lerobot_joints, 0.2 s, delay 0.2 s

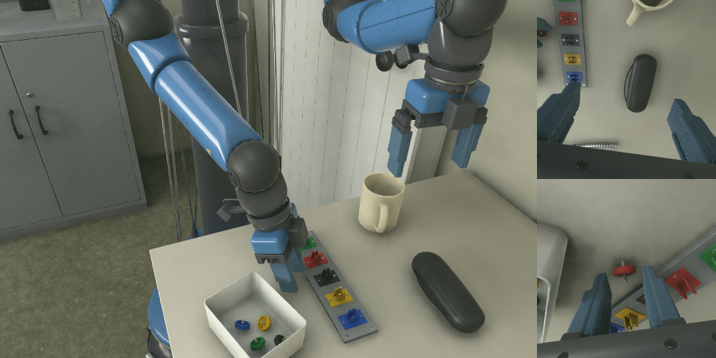R joints -28 18 54 11 -58 -36, 496 44 27, 14 25 -96, -86 51 1, 35. L joints 3 15 100 0 -115 -3, 512 239 244, 0 0 -100, 0 100 0, 94. Torso joints 845. Camera 975 -109 602, -78 18 -60, 22 97 0
{"right_j1.pos": -27.8, "right_j2.pos": 17.5, "right_j3.pos": 54.5, "right_j4.pos": 10.7, "right_j5.pos": -58.2, "right_j6.pos": -36.1, "right_grip.pos": 38, "left_j1.pos": 3.1, "left_j2.pos": 14.9, "left_j3.pos": 99.8, "left_j4.pos": 0.0, "left_j5.pos": -114.7, "left_j6.pos": -3.1, "left_grip.pos": 100, "t1.pos": 845.0}

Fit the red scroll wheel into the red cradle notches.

{"right_j1.pos": -29.5, "right_j2.pos": 22.2, "right_j3.pos": 47.1, "right_j4.pos": 4.7, "right_j5.pos": -62.4, "right_j6.pos": -31.5, "right_grip.pos": 0, "left_j1.pos": 3.0, "left_j2.pos": 14.8, "left_j3.pos": 99.9, "left_j4.pos": 0.0, "left_j5.pos": -114.7, "left_j6.pos": -3.0, "left_grip.pos": 100, "t1.pos": 845.0}
